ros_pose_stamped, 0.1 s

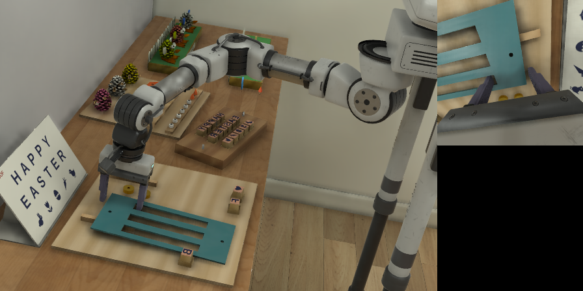R 756 185 835, 6 0 -100, 100 -4 6, 74. Base. Camera 466 1363 1661, 7 -88 -48, -98 -15 13
pose: {position: {x: 0.7563, y: 0.1849, z: 0.8347}, orientation: {x: 0.720, y: 0.694, z: 0.019, w: 0.021}}
gripper: {position: 0.0743}
base: {forward: 0.0000, left: 0.0000, turn_left: 0.000}

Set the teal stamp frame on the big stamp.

pose: {position: {x: 0.7563, y: 0.1847, z: 0.8347}, orientation: {x: 0.720, y: 0.694, z: 0.022, w: 0.019}}
gripper: {position: 0.0343}
base: {forward: 0.0000, left: -0.0001, turn_left: 0.000}
